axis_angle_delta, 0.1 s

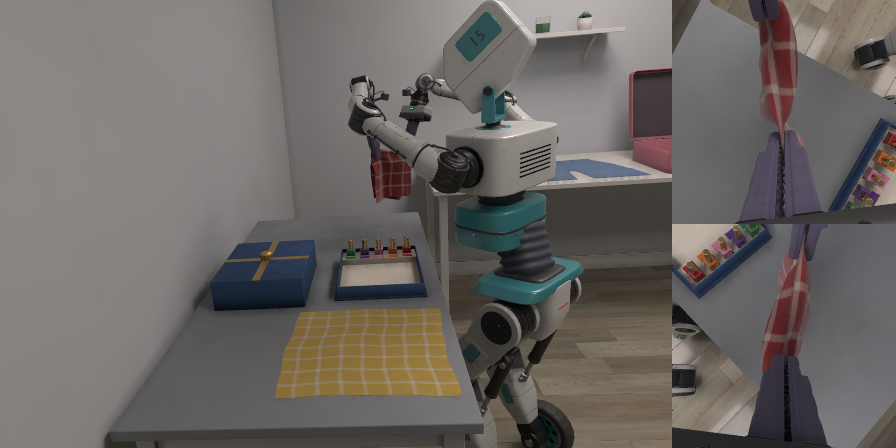R 514 -108 321, 5 41 -91, 99 -12 0, 2. L 533 27 320, -3 -21 -98, -99 13 0, 3. Base. Camera -792 1341 648, 74 -61 -29, -65 -75 -8

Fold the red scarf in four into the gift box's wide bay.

right position: 0.0 0.0 0.0; rotation: -0.60 -0.49 -0.63 0.2; gripper: 0.0
left position: 0.0 0.0 0.0; rotation: 0.22 0.32 -0.92 0.1; gripper: 0.0
base: 0.0 0.0 0.0
